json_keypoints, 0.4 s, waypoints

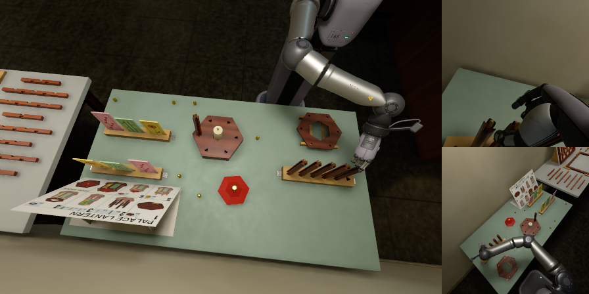R 627 55 230, 18 32 -93, 87 -50 -1, 27, tips 13 12 104, 13 66 105, 5 37 62, -8 33 55. Base. Camera 865 -401 865, -36 -3 -93, -11 99 1
{"arm": {"points": [605.4, 16.2, 341.6, 606.5, 66.7, 230.3, 647.0, 43.3, 229.9], "thumb": [13.1, 12.2, 104.4], "index": [12.8, 66.5, 105.0], "middle": [5.4, 36.7, 61.8], "ring": [-8.4, 33.5, 55.3]}, "base": [0.0, 0.0, 0.000]}

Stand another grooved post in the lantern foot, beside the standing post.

{"arm": {"points": [609.1, 38.7, 327.3, 610.7, 89.5, 216.1, 651.5, 65.9, 215.9], "index": [12.8, 66.7, 105.0], "middle": [5.4, 37.3, 61.2], "ring": [-8.4, 33.5, 55.4]}}
